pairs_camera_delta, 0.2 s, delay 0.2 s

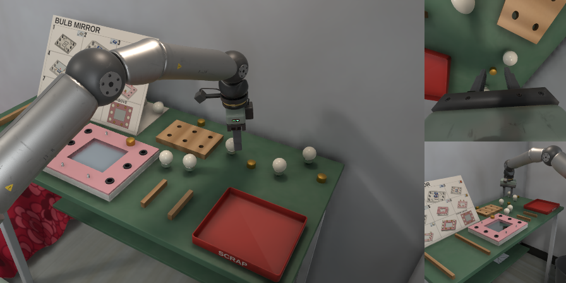R 69 -3 1070, 10 78 62, 2 -62 78, 41. Base. Camera 702, 3 -81 -58

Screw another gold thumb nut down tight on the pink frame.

position x=+43 y=+27 z=+11 rotation rx=-1.6 ry=-15.7 rz=-15.1
